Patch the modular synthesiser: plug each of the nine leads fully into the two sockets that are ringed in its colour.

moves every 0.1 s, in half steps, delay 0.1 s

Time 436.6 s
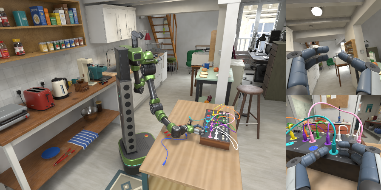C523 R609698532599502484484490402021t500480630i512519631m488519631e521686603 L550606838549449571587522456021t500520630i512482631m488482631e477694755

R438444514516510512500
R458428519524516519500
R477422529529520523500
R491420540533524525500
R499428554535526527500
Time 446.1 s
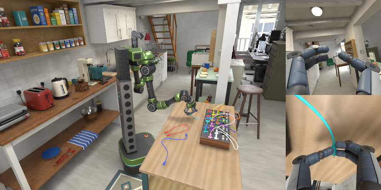C523 R604707608503599514400504496002t500492626i512511630m488511630e517694635 L550606838549449571587522456021t500520630i512482631m488482631e477694755

R499456478490496498500
R499432468478492497500
R499422464468488497500
R499416462460484497500
R499414462456484497500
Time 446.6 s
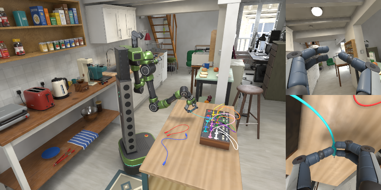C523 R604695602505600499401504489002t500492626i512511630m488511630e523693632 L550606838549449571587522456021t500520630i512482631m488482631e477694755

R499412460454482497500
R499414458454482497500
R501416458454482497500
R501416456454482497500
R503416454454484497500
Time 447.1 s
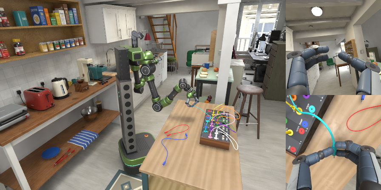C523 R604678594509594468403501476002t500492626i512511630m488511630e531691629 L550606838549449571587522456021t500520630i512482631m488482631e477694755

R503416450454482497500
R505412442454482495500
R510406432456482493500
R514402422458482491500
R516400414462482489500
